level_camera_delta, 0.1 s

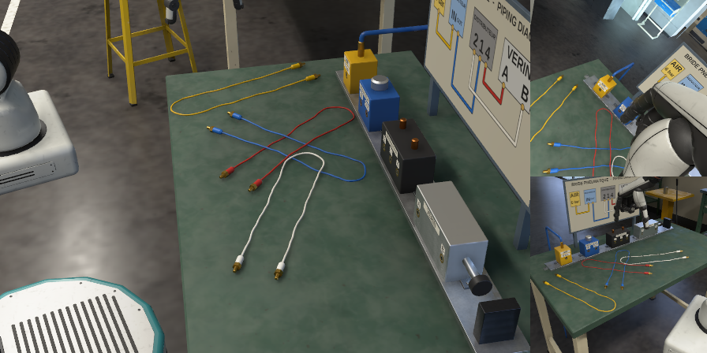R -145 595 1442, 0 100 0, 90 0 43, 91, tips 22 -12 176, 22 140 178, 9 62 106, -14 57 94, -30 55 85. Base. Camera 1778, -2 58 81, 100 4 0

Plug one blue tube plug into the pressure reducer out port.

R505527507503495501483t500514500i500488500m500500500r500500500l500500499
